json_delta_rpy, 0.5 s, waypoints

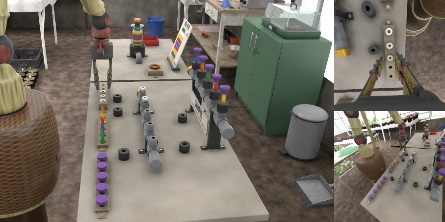R 323 369 75, 0 -1 -100, -100 -10 0, 34. Camera 505 -1079 697, 6 89 -46, 100 -5 4

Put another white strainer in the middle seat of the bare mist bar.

{"arm": {"position": {"x": -2.5, "y": 3.8, "z": -17.9}, "rotation": {"roll": 0.3, "pitch": 0.2, "yaw": 0.0}}}
